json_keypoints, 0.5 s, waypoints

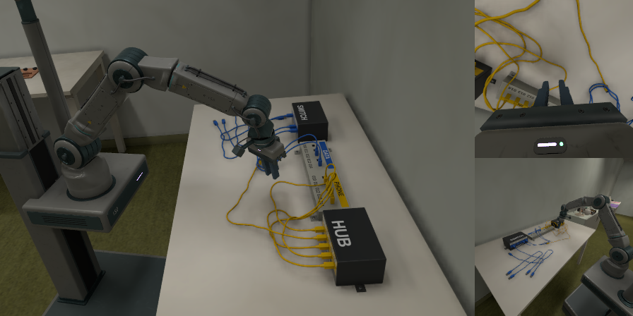R 687 1 113, 13 14 -98, -79 61 -1, 20. Base. Camera 847 -992 816, -21 81 -54, 98 20 -8
{"arm": {"points": [671.6, -16.7, 231.2, 702.8, -11.4, 113.7, 671.4, 12.8, 113.2]}, "base": [0.0, 0.0, 0.000]}

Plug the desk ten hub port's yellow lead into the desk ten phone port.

{"arm": {"points": [614.1, 113.9, 199.0, 633.7, 112.1, 78.9, 595.0, 120.9, 79.0]}}
